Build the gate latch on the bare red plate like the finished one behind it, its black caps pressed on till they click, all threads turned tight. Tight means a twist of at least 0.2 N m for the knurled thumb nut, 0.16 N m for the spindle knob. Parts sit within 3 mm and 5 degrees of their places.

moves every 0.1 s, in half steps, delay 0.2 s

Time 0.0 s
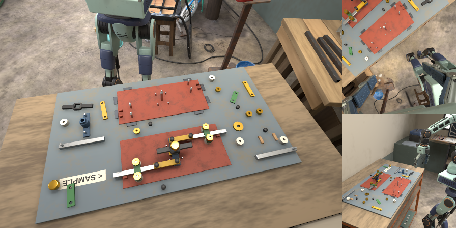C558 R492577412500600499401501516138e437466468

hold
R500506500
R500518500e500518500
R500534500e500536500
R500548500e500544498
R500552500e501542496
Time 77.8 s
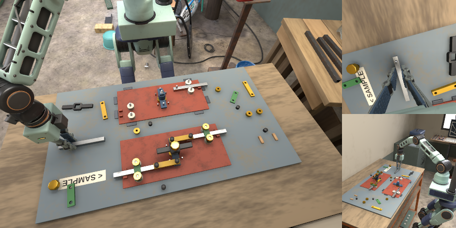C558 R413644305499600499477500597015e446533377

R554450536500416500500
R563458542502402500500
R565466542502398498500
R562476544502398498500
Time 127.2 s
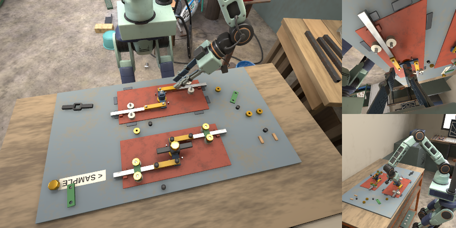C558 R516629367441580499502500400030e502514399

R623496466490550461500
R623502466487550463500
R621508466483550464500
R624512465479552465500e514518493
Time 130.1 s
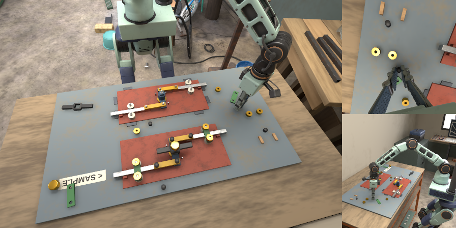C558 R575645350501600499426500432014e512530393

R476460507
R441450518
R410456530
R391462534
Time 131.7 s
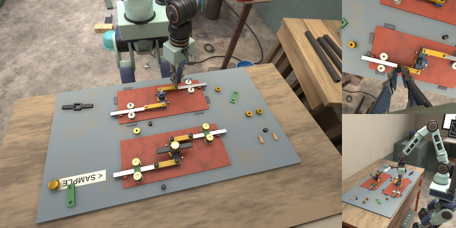C558 R508633371500600499426500432014e474494415

hold
hold
R500504500
R500508500
R500512500
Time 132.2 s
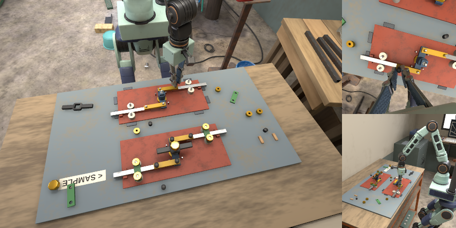C558 R508633372500600499426499432014e474495415

R500512500
R500512500
R500512500
hold
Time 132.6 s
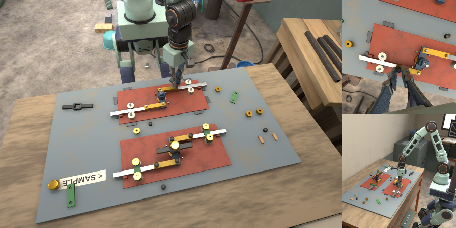C558 R508636371500600499426499432014e475496413

hold
hold
R500500500500500500510
R500500500500500500507
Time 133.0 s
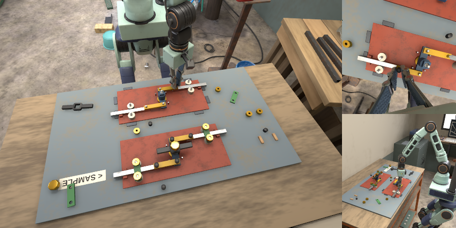C558 R508637372500600499426499432014e475496412

hold
hold
hold
R500492500
R500484500
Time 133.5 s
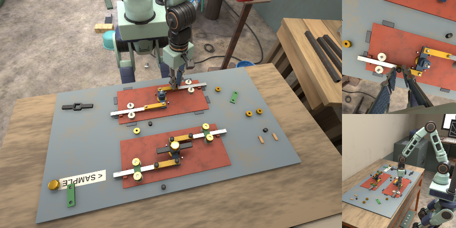C558 R508637372500600499426499432021e475496412

R500484500
R500490500502498500500
R500496500
R500498500
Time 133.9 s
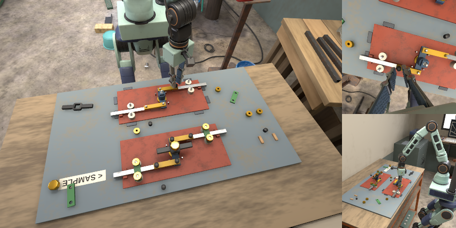C558 R508634372500600499427500432021e474495414

hold
R500500500500500500479
hold
hold
hold
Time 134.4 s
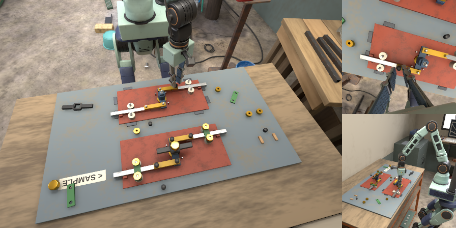C558 R508634372500600500427500432018e474495414

hold
hold
hold
R500504500
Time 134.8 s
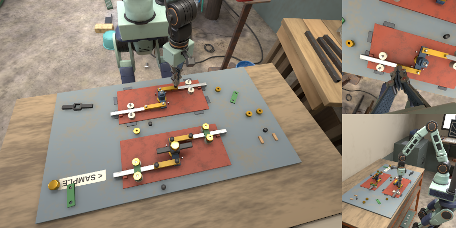C558 R508634372500600500427500432000e474495414

R500510500
R500516500
R500518500
R500520500
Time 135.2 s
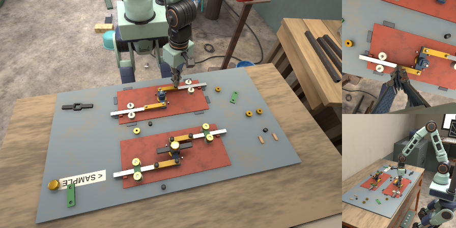C558 R508636372500600500427500432000e475496413

R500524500
R500530500
R500534500
hold
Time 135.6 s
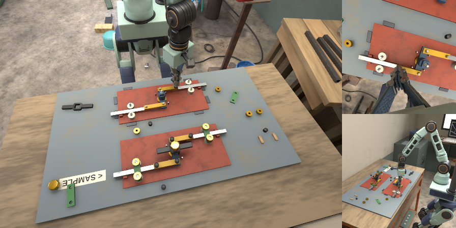C558 R508636372500600499427499432000e475496412

hold
R500512502
R504492499500500500508
R528468485498494498500
R556450469497486495511e495496505
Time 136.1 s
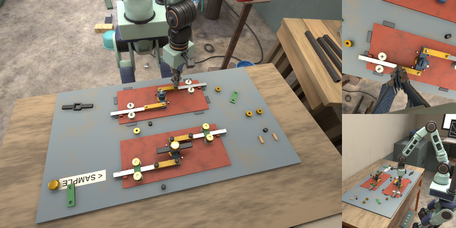C558 R508636372500600499427500432000e475495414

R581458454495478495500e505506485
R599472445493474492508
R608482441494474491500
R608488441492474490509
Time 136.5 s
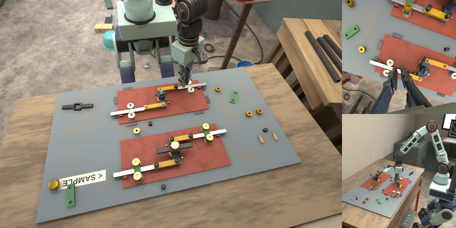C558 R522627364504600496436500423013e476497411

R606494440492472490500
R608498441494472489509
R608500441494472489500
R608502441494472489500
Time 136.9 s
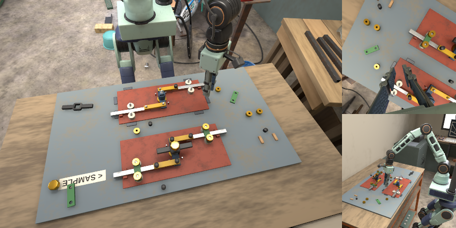C558 R545625351511599494453500412027e484506400

R610504441494472489500
R608508441495474487500
R606512442495474487500
R606514442497472487500
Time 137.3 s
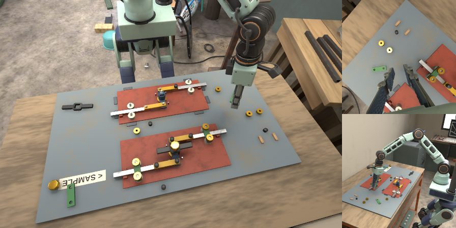C558 R572625337521598494474500403032e493520389

R603522446496474489500
R590528451496478489500
R562530466498484491500
R530528482
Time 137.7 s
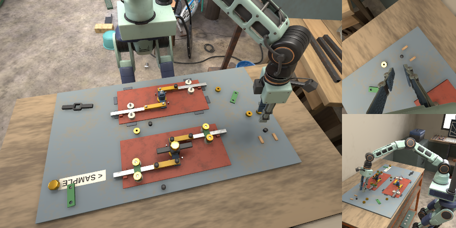C558 R591629327528596497491500400032e507543382

R514516493496498497500
R505506497
hold
R498500498500500498500
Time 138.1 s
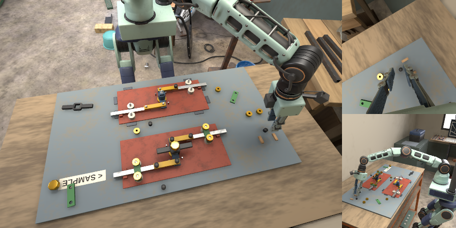C558 R597633324531595498496499400032e510550381

hold
hold
hold
R498526500
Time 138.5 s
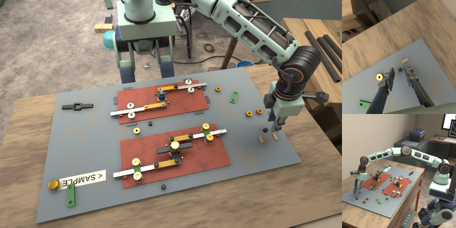C558 R597633323531595498496499400032e510550381

R496548497
R498552498
R500534498
R500518500
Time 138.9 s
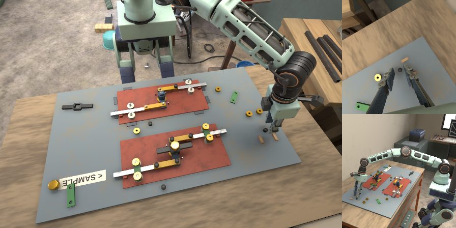C558 R596640323531595498496499400032e510554380

R500506500
hold
hold
R500500500500500500474
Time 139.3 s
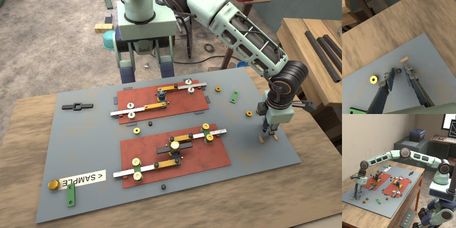C558 R597644323531595498496499400032e510555380

hold
hold
hold
hold
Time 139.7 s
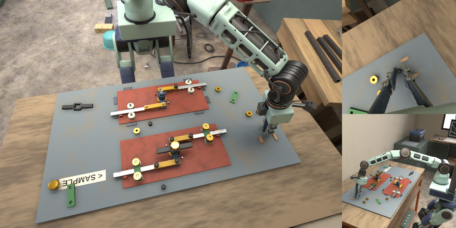C558 R597644323531595498496499400015e510555380

hold
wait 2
R489480504500496500500
R473458511500492500500
R440444524500480500500
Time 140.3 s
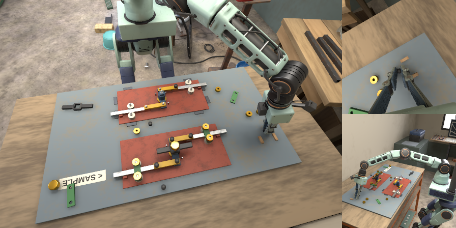C558 R596643323531595498497499400014e509553380

R408448538502468502500
R388454546502460500500
R381462551502456500500e389434495
R379470552502456502500
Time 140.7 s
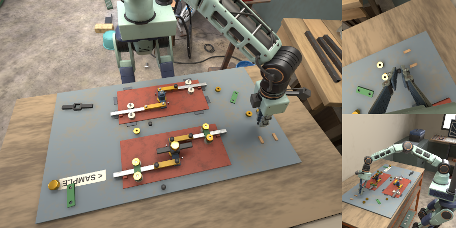C558 R582632329531595502514498401014e492535379

R379476552504456503500
R379480552504456501500
R377482552504454501500
R374484554502454502500
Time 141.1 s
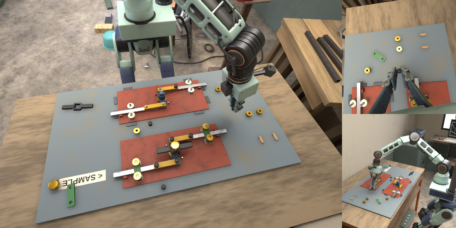C558 R556626340528595512544498410014e469524381

R374488554502454502500
R374492554504454501500
R373496551504454501500
R373500551502454502500e421486535
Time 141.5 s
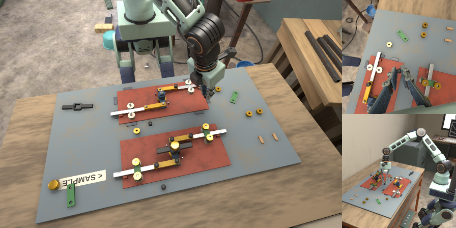C558 R529623351522596520571498430014e451516387

R377508552502456502500e427490536
R384520549502458500500
R400532540502464500500
R435540527502476500500
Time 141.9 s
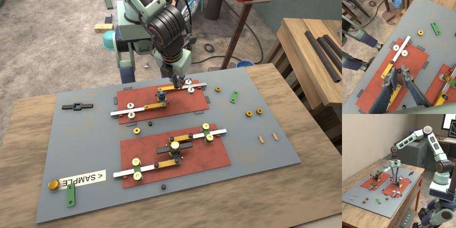C558 R502624363514596526590499456014e435513395

R473540511502490502500
R494528501
R500510500
hold
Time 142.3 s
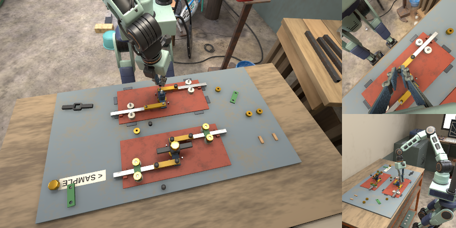C558 R491632367509595529595500470014e431516395

hold
hold
R500504500
R500508500
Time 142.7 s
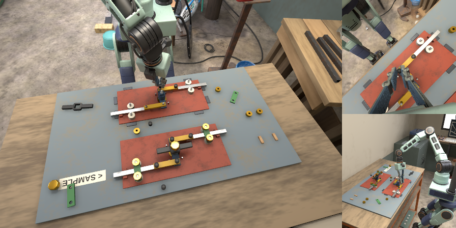C558 R491633367509595529595500470014e431516395

R500510500
R502512500
R502512500
R500512500
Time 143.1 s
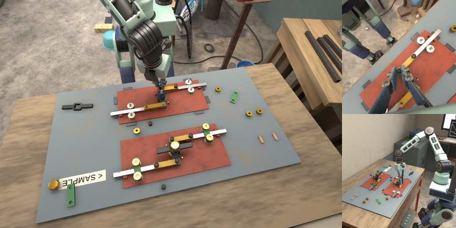C558 R491635367509595529595500470014e431517394

R500512500
hold
hold
hold
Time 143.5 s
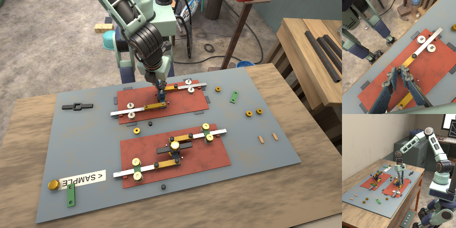C558 R491636367509595529595500470014e431518393

R500502500500500500510
R500502500500500500507
hold
hold
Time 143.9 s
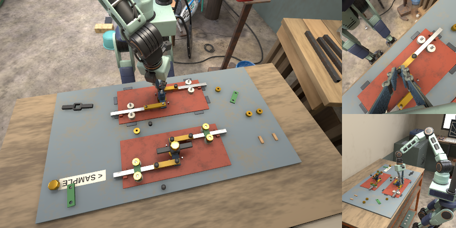C558 R491637367509595528595500470021e431518393

R500496500
R500486500494500501500
R500478500483500505500
R500486502463500513500
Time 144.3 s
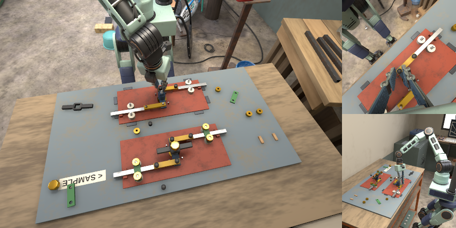C558 R491636367509596527595500470022e431516394

R500500502450500516478
R502504502465500509500
R500500502487500503500
hold
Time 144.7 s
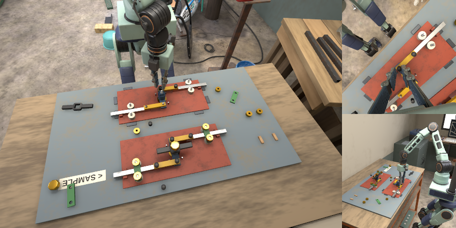C558 R491634368501600500595499470010e442502406

R500500500
R500506500
R500512500
R500514500
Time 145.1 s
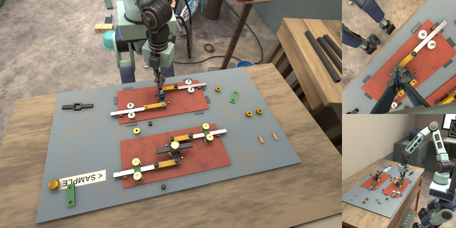C558 R491635368500600499595500470000e443502406

R500516500
R500520500
R500524500
R500528500
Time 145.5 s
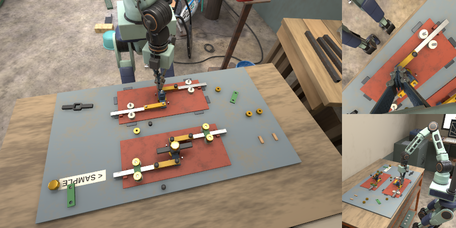C558 R491636368500600498595499470000e443502405

R500532500
R500534500502500498500
hold
R501502496500500500500
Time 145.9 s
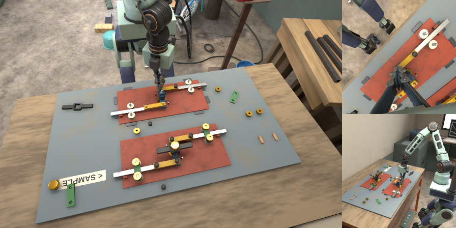C558 R491636368500600498595499470000e443502405

hold
hold
hold
hold
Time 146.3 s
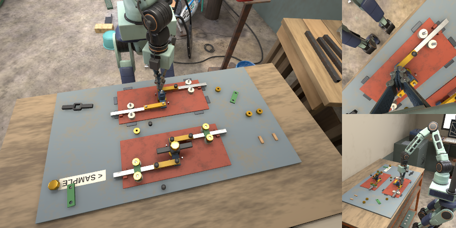C558 R491636367500600498595499470000e444502406

hold
R500502500
R500490500
R500470498
R502446482502514500507
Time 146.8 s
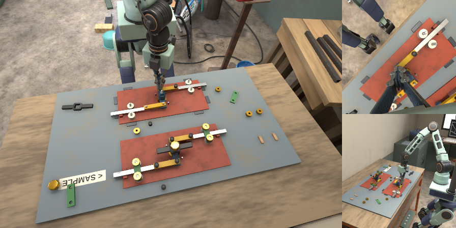C558 R491635367500600498595499470000e443502406

R504432454504536499500
R506432422505560497510
R509448400507578497500
R510464384507590495509
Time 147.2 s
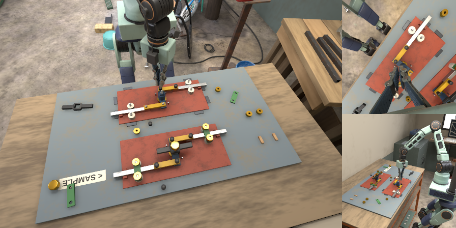C558 R492622358501600500585499448010e443499410

R511478380506594493500
R509488379504596493509
R509496377501596494500
R510502373499598494508e526546442
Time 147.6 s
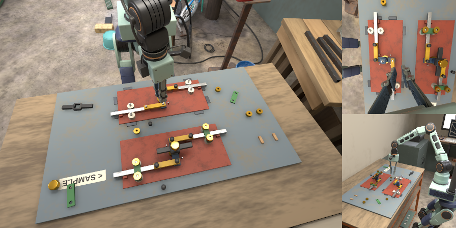C558 R494616333507600503532500405024e447507398

R510506375497598493500e528548445
R508512375495596493500
R510518375493596494500
R510526375491596496500
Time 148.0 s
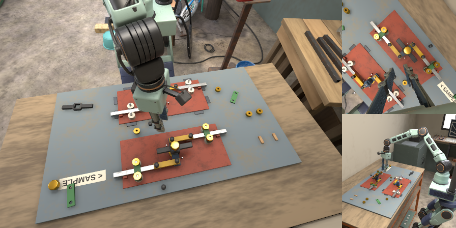C558 R495617306512599496462501408032e454518385

R509532379491594496500
R507544389491586496500
R506556403490574498500
R504558429492554500500
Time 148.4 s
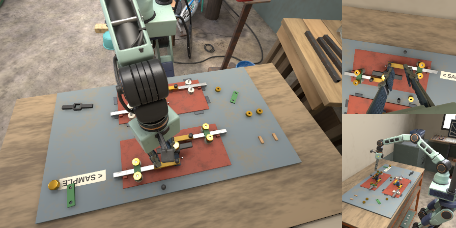C558 R497623281509598485412500453032e467534374

R502550462494530501500
R499534484496512499500
hold
R500504498
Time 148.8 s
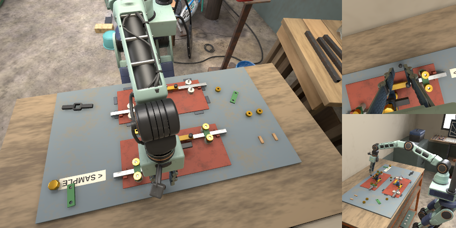C558 R498634271504598480402500478032e473548369

hold
hold
hold
R496524499
R493544496498500500500
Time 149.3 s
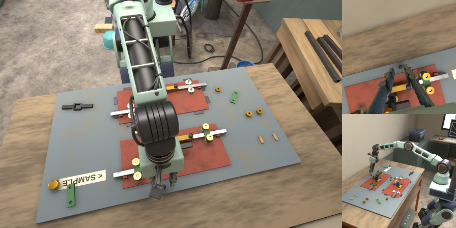C558 R498634271505598479402500478032e473548369

R495548495
R498532498
R500518500
hold
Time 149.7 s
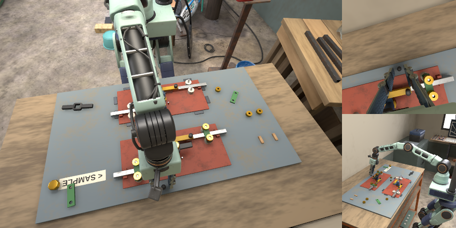C558 R497642270505598479402500478032e473552368

hold
hold
R500500500500500502474
hold
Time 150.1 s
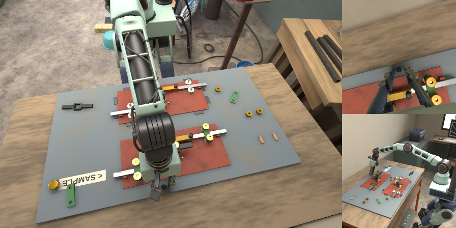C558 R497644271505598479402500478032e473552368

R500502500500500500500
hold
hold
hold
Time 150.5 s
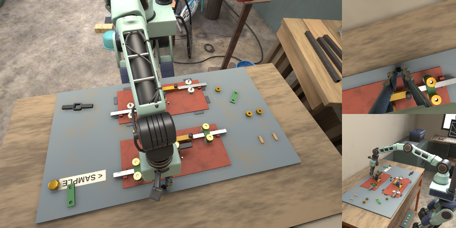C558 R497644271504598478402499478014e473552368

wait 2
R500474502
R500446508
R500414531
R498406557e475390544
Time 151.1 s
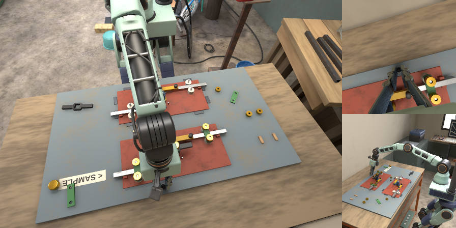C558 R497640271504597478402499478014e473548369

R498416589
R497440614
R496466628
R497484634
